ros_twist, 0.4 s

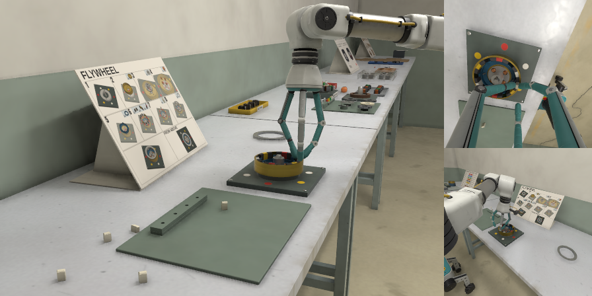R 459 -410 65, -4 15 -99, -96 29 8, 31, tips 0 -12 201, 6 4 200, -40 23 199. Base. Camera 207 598 356, 39 -88 -26, -91 -41 0

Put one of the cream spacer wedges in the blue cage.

twist: {linear: {x: 0.000, y: 0.000, z: -0.007}, angular: {x: 0.00, y: 0.00, z: 0.00}}
gripper: {position: 0.028}
thumb: {thumb_x: 0.000, thumb_y: 0.000, thumb_z: 0.000}
index: {index_x: 0.000, index_y: 0.000, index_z: 0.000}
middle: {middle_x: 0.000, middle_y: 0.000, middle_z: 0.000}
cmd_vel: {linear: {x: 0.000, y: 0.000}, angular: {z: 0.000}}
